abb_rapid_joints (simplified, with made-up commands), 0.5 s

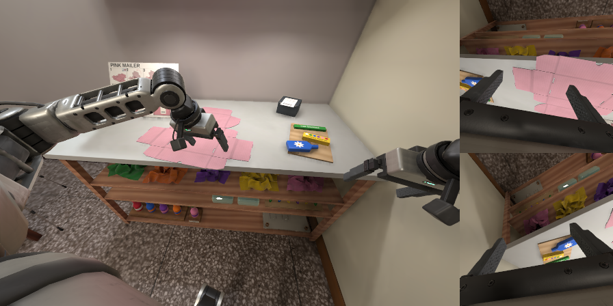R joints 74 62 -67 122 73 -83 56, 446 -220 167, 37 13 -92, -4 99 12, 110. L joints 73 62 -66 121 74 -83 55, 447 223 166, 37 -13 -92, 5 99 -12, 110. Torso joints 388. Base. Head 20 42. Camera 119 29 468, 70 26 -67, 35 -94 0
T_ROB_R: MoveAbsJ [73.7,61.9,-67.3,121.6,73.5,-83.0,56.3], v10, fine, tool0;
T_ROB_R: g_MoveTo 110.0;
T_ROB_L: MoveAbsJ [72.8,62.3,-66.4,121.3,73.5,-82.5,55.1], v10, fine, tool0;
T_ROB_L: g_MoveTo 110.0;
Set_torso [387.6];
Set_base [0.0,0.0,0.0];
Set_head [20.2,42.0];

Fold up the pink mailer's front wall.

T_ROB_R: MoveAbsJ [73.7,61.7,-67.4,121.4,73.4,-83.0,56.2], v150, fine, tool0;
T_ROB_L: MoveAbsJ [72.7,62.3,-66.4,121.1,73.6,-82.4,54.9], v80, fine, tool0;
Set_base [33.6,0.8,3.7];
